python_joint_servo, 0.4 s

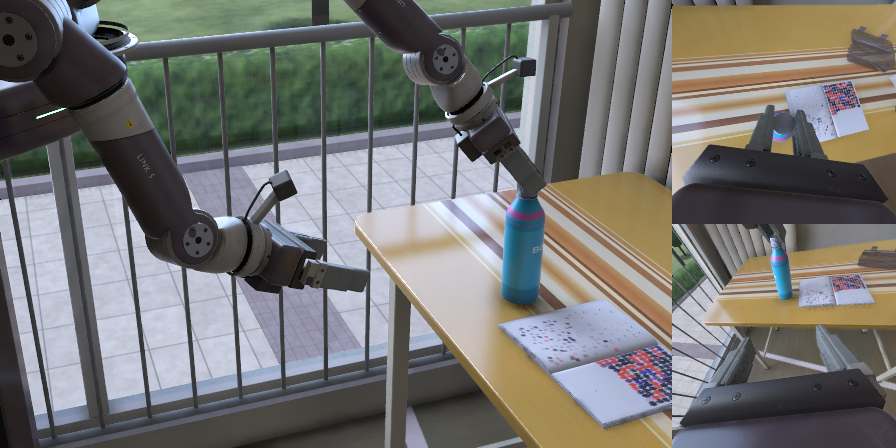R joints -46 56 61 39 -37 -44 -165, 392 291 153, 25 86 -44, 96 -27 1, 86. L joints 44 37 72 28 -155 -3 -26, 489 594 194, 48 43 -77, 67 -74 0, 28. Torso joints 798. Camera 1047 -470 720, -58 68 -45, 76 65 0
right.servo_j([-0.804, 0.977, 1.069, 0.688, -0.645, -0.774, -2.880])
right.gripper.move(0.086)
left.servo_j([0.765, 0.652, 1.258, 0.482, -2.707, -0.053, -0.460])
left.gripper.move(0.028)
torso.move(0.798)

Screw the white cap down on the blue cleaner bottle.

right.servo_j([-0.804, 0.979, 1.067, 0.687, -0.646, -0.773, -2.879])
left.servo_j([0.765, 0.667, 1.249, 0.478, -2.703, -0.053, -0.464])
left.gripper.move(0.000)
